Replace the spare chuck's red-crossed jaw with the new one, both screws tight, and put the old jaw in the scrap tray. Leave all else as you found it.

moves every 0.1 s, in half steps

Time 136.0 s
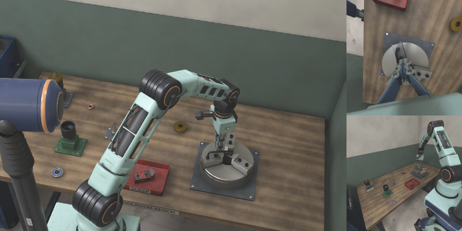C546 R553862556499600499471501596000e500743507

R479498405
R473498438
R488500478
R500502500
hold
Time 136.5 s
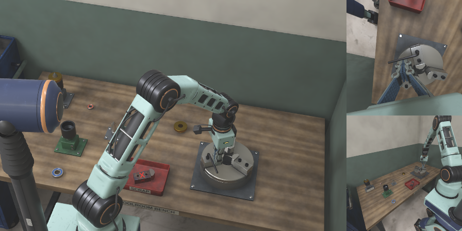C546 R550862542500600500471500596000e498736499

hold
hold
hold
R452500495
R408500497
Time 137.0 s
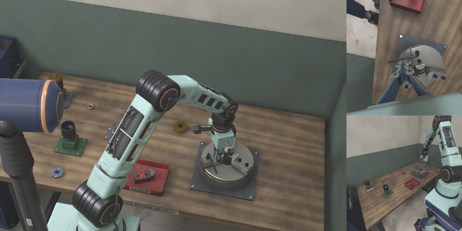C546 R547862542500600499471500596000e496735499

R399498529
R430500569
R477502597
R522502599
R560500575
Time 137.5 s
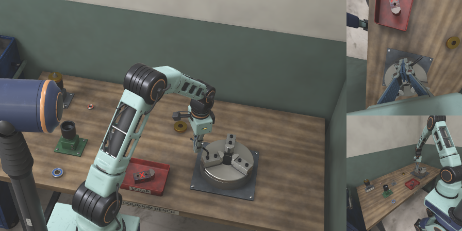C546 R534862559500600499471501596000e490737507

R584500548
R594500509
R592500479
R576500459
R562500444
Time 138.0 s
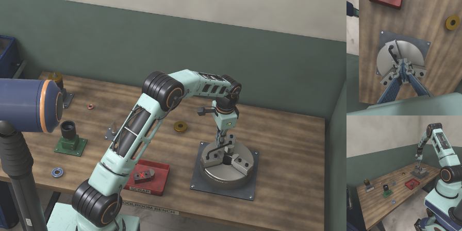C546 R555862562499600499471500596000e502747510

R544504441
R533504444
R522504453
R519502464
hold
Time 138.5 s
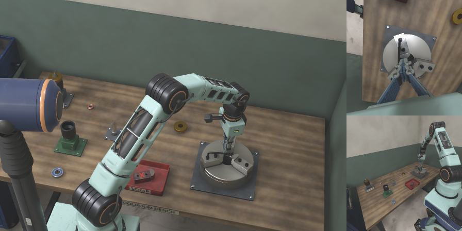C546 R560862556499600501471498596000e504745506

hold
R510500499
R505496520
R499482523
R489470512500502500526
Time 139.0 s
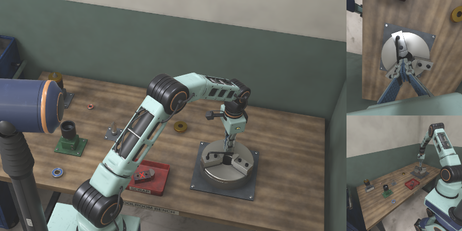C546 R561861559500600499471500596000e504747508

R467474490500514500500
R442488474500528500500
R426492472500534500500
R434492471500532500500
R458496481499520501500
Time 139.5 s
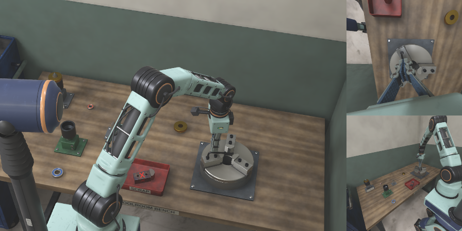C546 R546856553500600500494500600005e493736504

R486500494499508501500
hold
hold
hold
hold
hold
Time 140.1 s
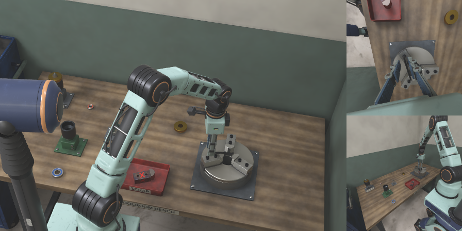C546 R545856552500600500498500600026e492736503

hold
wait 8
R500510503500496500492
R500522503500494500500
R501526501
R500520500
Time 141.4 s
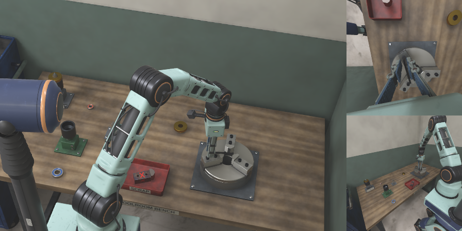C546 R545860553499600499495501600018e493737505

R500510500
hold
hold
R500500500501500499482
hold
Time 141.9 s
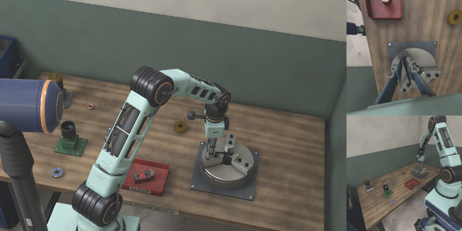C546 R545861553500600500495500600017e493738505

hold
hold
hold
hold
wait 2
R497498500499500493500
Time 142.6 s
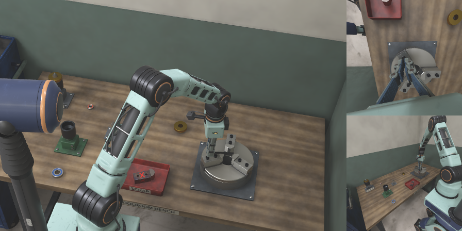C546 R545861553500600500495500600005e493738505

R494494503501500486500
R490482507504502486500
R485470516509504492500
R467460538519510491500
R449458557530516486500
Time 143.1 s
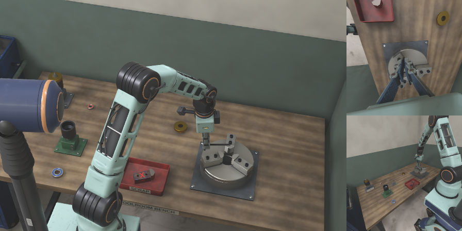C546 R539854559513599510501489599005e484732502

R428472576540520485500
R419494587549520488500
R417514593551520494500
R419522592551520503500
R417530591539518513500
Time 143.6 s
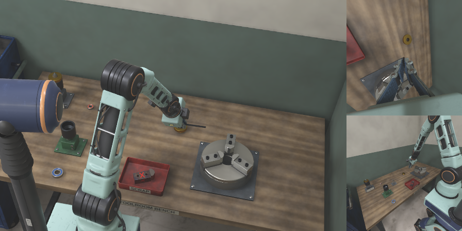C546 R519855580524586544516451586005e475727499

R416532589526516525500
R415534591504516537500
R413536592486514547500e492548572
R411538589473514551500e487562584
R415540585468516551500e490580593
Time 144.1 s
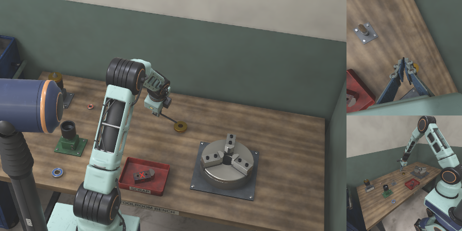C546 R494865606497593537548469582005e475739515

R422540581467516544500e492598593
R424542580465514539500
R436540566469514531500
R448536553473512524500
R458534543476512521500
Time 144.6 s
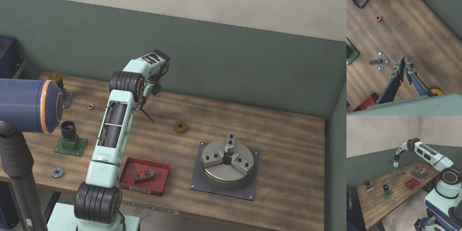C546 R476876623471595509562511577005e473770538

R469540534479510519500
R479548524482508513500
R488546514488506508500
R495534507496502504500
R500522503
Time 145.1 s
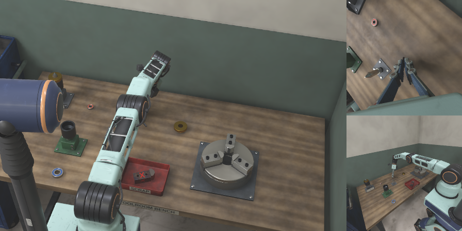C546 R471887627464593499565526572005e476801545

R501516501
R500512500
hold
hold
R501502501
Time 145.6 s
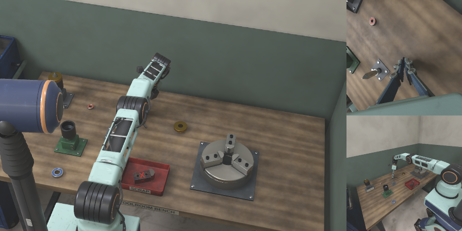C546 R471889627464593499565526572005e476802545

hold
hold
hold
R500502500501500501510
R500500500500500500507
R501494501500500500514
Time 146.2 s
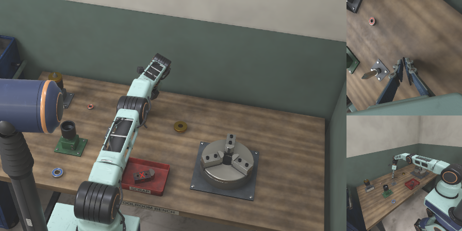C546 R471889627464593499565526572013e476803545

R501486501
R506482500
R507482499
R507480499500500500520
R509464495501500499500
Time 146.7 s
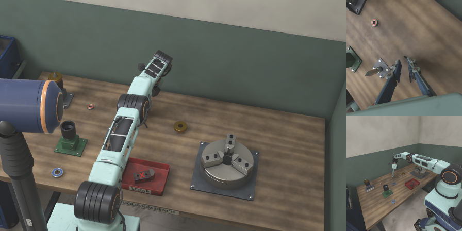C546 R473885627464593499565526572026e477800545

R509446489504500496500
R505430479509502492500
R500424470512502489500
R499414463515502487500
R497408457518504484500
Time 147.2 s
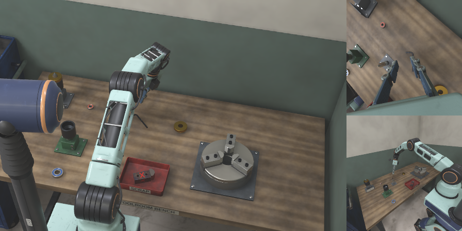C546 R474866621471595509567514573040e472766537

R495408453518504484500
R495410453516504485500
R496426463512502486500
R498450474508500490500
R499474487
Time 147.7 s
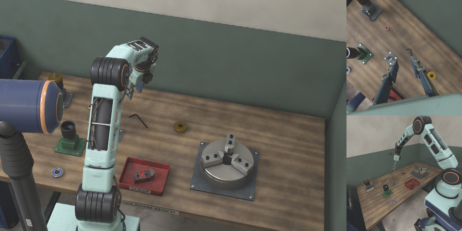C546 R473845611483595525570493571040e464739518

R500490494500500500500
R500500500
hold
hold
hold
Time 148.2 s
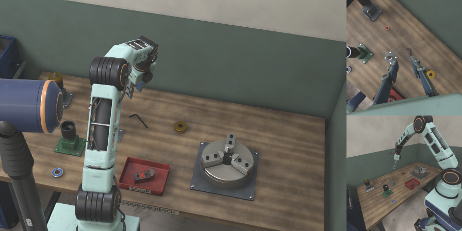C546 R473843611483595525570493571040e464738517

hold
hold
hold
hold
hold
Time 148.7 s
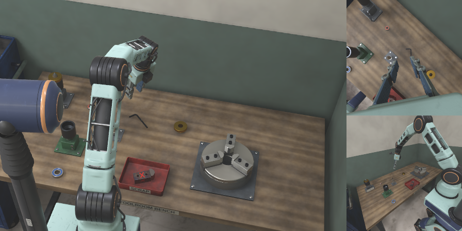C546 R473843611483595525570493571040e464738517

hold
hold
hold
hold
hold
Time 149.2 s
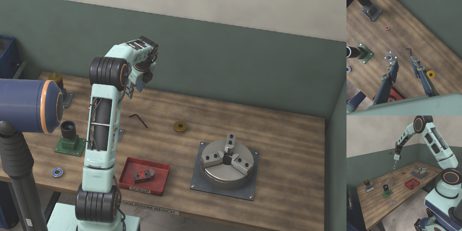C546 R473843611483595525570493571040e464738517

done
